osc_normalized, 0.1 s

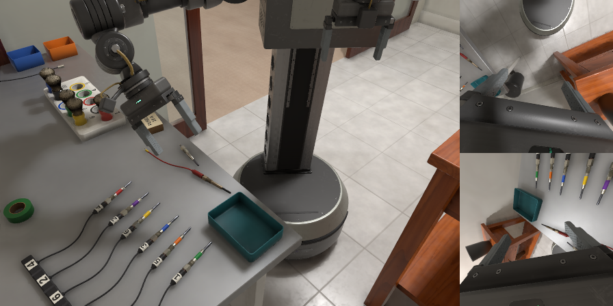R 533 -407 166, 37 53 -77, -19 -76 -62, 110. L 387 -14 280, 0 0 -100, 0 100 0, 110. Camera 1113 -308 645, -74 2 -67, 3 100 0

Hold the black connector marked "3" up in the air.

[0.022, 0.035, 0.009, -0.003, -0.011, 0.020, -1.00, 0.000, 0.000, 0.000, 0.000, 0.000, 0.000, -1.00]
